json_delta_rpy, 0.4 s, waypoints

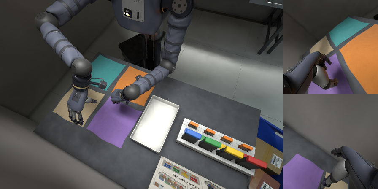R 623 11 254, 0 0 -100, 100 -1 0, 96, tips 15 -12 123, 21 106 124, 4 106 125, -13 107 122, -28 104 102. L 446 55 90, 0 0 -100, -1 100 0, 34, tips 15 -13 124, 15 -80 125, 6 -44 75, -10 -40 66, -21 -39 60. Base. Camera 727 386 891, -40 -26 -88, -45 89 -6

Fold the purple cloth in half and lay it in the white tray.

{"right": {"position": {"x": -0.2, "y": -30.0, "z": 0.4}, "rotation": {"roll": 0.0, "pitch": 0.0, "yaw": -2.8}}, "left": {"position": {"x": 2.1, "y": -21.5, "z": 0.1}, "rotation": {"roll": 0.1, "pitch": 0.1, "yaw": -2.8}, "thumb": {"thumb_x": 0.0, "thumb_y": 0.2, "thumb_z": 0.0}, "index": {"index_x": 0.0, "index_y": -0.6, "index_z": 0.0}, "middle": {"middle_x": 0.0, "middle_y": 0.0, "middle_z": 0.1}, "ring": {"ring_x": 0.0, "ring_y": 0.1, "ring_z": -0.1}, "little": {"little_x": 0.2, "little_y": -0.2, "little_z": -0.7}}, "base": {"forward": 0.1, "left": 0.0, "turn_left": 3.4}}
